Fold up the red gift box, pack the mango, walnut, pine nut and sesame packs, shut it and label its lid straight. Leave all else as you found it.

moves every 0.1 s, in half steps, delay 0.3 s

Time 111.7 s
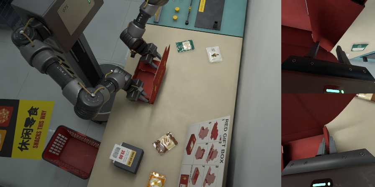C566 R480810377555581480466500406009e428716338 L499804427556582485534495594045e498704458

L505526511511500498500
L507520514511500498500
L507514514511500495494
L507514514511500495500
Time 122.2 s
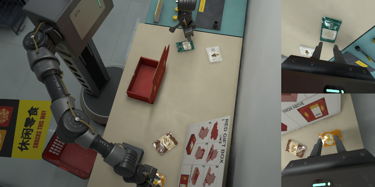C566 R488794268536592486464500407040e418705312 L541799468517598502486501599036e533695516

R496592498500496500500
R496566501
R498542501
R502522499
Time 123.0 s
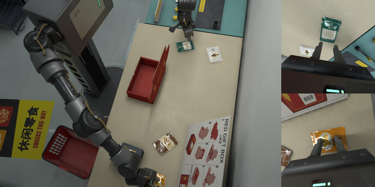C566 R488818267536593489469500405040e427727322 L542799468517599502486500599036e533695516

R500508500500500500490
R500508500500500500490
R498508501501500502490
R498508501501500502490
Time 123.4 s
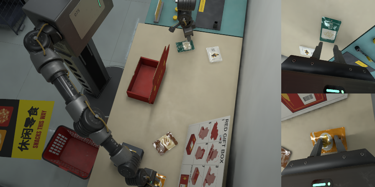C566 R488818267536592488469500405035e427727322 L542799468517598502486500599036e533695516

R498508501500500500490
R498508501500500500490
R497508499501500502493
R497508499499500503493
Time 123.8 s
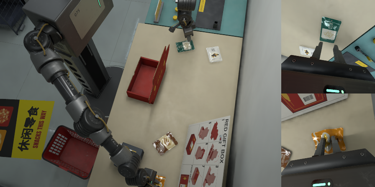C566 R489818267536593488469500405016e427727322 L542799468517599502486500599036e533695516

hold
hold
hold
hold
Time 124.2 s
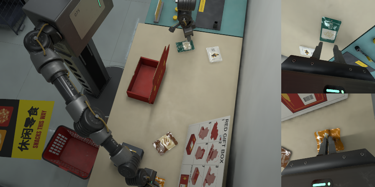C566 R489818267536593488469500405005e427727322 L542799468517599502486500599036e533695516

hold
hold
hold
hold
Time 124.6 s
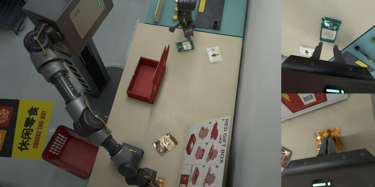C566 R489818267536593488469499405004e427727322 L542799468517599502486500599036e533695516

hold
hold
hold
hold
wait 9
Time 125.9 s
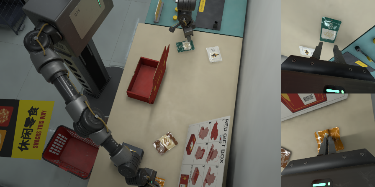C566 R489818267536593488469500405005e427727322 L542799468517598502486500599036e533695516

hold
hold
hold
hold
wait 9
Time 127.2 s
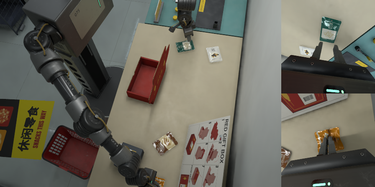C566 R489818267536593488469500405004e427727322 L542799468517599502486500599036e533695516

hold
hold
hold
hold
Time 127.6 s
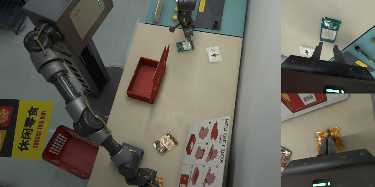C566 R489818267536593488469500405004e427727322 L542799468517599502486500599036e533695516

hold
hold
hold
R498498501
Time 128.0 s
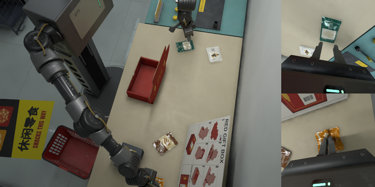C566 R489818267536592488469500405004e427727322 L542799468517599502486500599036e533695516

R498478501
R500448500
R499414498
R498416501
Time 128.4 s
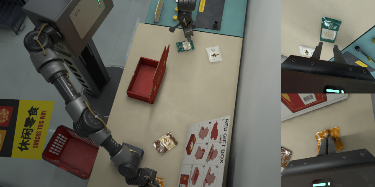C566 R489817267536593488469500405004e426725320 L542800468517599502486500599036e533696516

R498450504
R499486503
hold
hold
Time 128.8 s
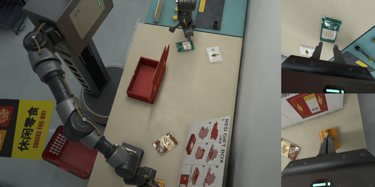C566 R488803267536593488469499405004e420712314 L542799468517598502486500599036e533695516

hold
hold
R497498502
R498498501
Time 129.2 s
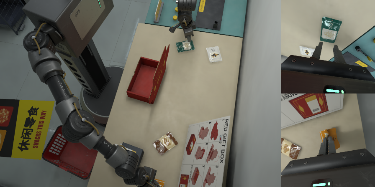C566 R489804267535593488469500405004e421712314 L542800468517599502486500599036e533695516

hold
hold
hold
R501488557501502502500e465482483
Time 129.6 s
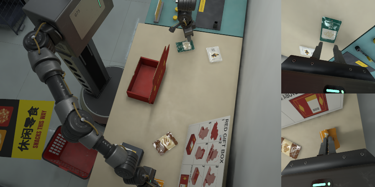C566 R488803267535593488469500405004e420712314 L542799468517599502486500599036e533695516

R503474610e439470469
R505458650501500502500e439462469
R504454655502500503500e467466483
R505458660e491470494
R506460661502500503500e511468502
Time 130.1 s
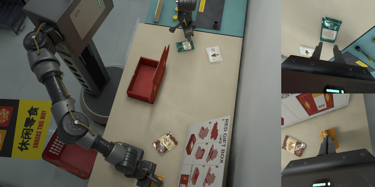C566 R489801280535593488468500405004e412707310 L542800468517599502486500599036e533695516

R496464661502500506500e523472506
R482466658e531476511
R452474649503502505500
R421486638503502505500
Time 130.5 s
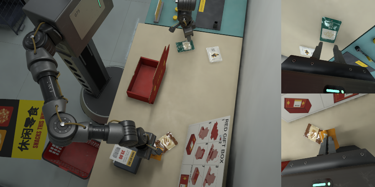C566 R489792311533594489468500405004e412701310 L542800468517599502486500599036e533696516

R397496628
R393500621502500506500e528484513
R417504632e575482537
R455504647502502506500e628482574
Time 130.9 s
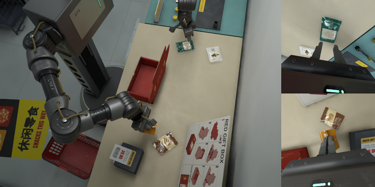C566 R479788339530595489467500406004e414699310 L542800468517599502486500599036e533695516

R504506658503502505500e663474613
R535510659502502506500e668476643
R555508656502500506500e647484655
R553514650502500506500e616514647
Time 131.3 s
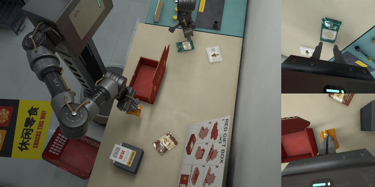C566 R465788365528595490467500406004e435696323 L542799468517598502486500599036e533696516

R536540606e569550598
R513578549e527584542
R501600509e502592511
R498602494
